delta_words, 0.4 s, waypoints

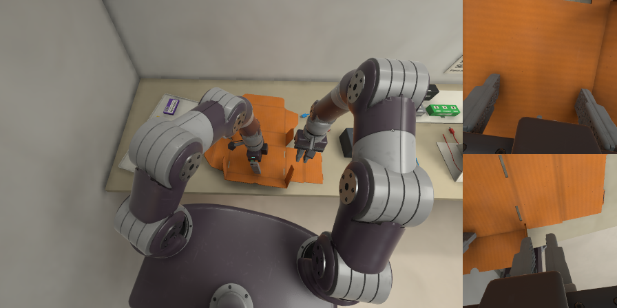R 261 704 371, -2 99 -15, 99 0 -16, 16. L 118 809 413, 25 97 -6, -22 0 -98, 93. Base. Camera 827, 0 88 48, 100 0 0

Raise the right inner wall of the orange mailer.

R right 91 down 11 near 1 tipaway 4 tipright 1 close 16 L down 7 near 2 tipaway 0 open 1 B500500500
